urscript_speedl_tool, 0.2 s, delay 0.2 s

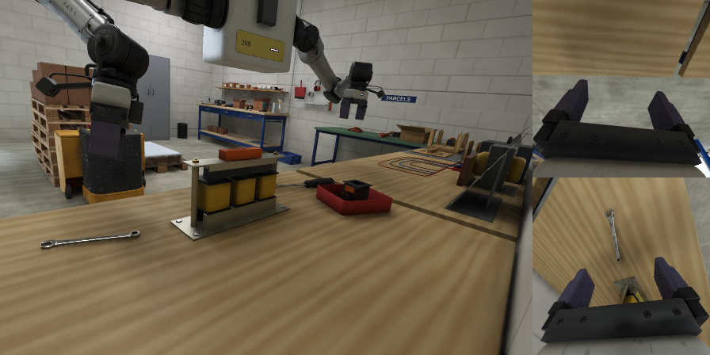R -269 110 463, -1 95 -31, -40 28 87, 94. L 362 24 1137, 0 100 0, -81 0 -58, 94. Base. Camera 252, 3 27 96, 100 -10 0

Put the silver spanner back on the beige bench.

halt
